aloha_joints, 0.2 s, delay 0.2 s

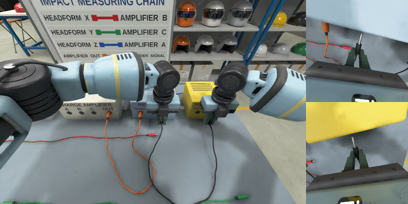R joints 110 45 -79 102 83 -94 55, 524 -228 67, 1 1 -100, 1 -100 -1, 14. L joints 125 4 -100 77 98 -82 72, 520 -34 68, -3 0 -100, 1 -100 0, 14. Torso joints 364. Base. Head 0 44. Camera 212 0 469, 73 0 -69, 0 -100 0
[2.179, 0.072, -1.743, 1.348, 1.717, -1.437, 1.263, 0.12, 1.913, 0.787, -1.383, 1.776, 1.455, -1.635, 0.962, 0.12, 0.364, 0.000, 0.000, 0.000, 0.000, 0.759]

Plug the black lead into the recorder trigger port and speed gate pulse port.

[2.135, -0.039, -1.724, 1.170, 1.756, -1.481, 1.207, 0.00, 1.897, 0.727, -1.394, 1.758, 1.426, -1.624, 0.988, 0.00, 0.364, 0.000, 0.000, 0.000, -0.001, 0.760]
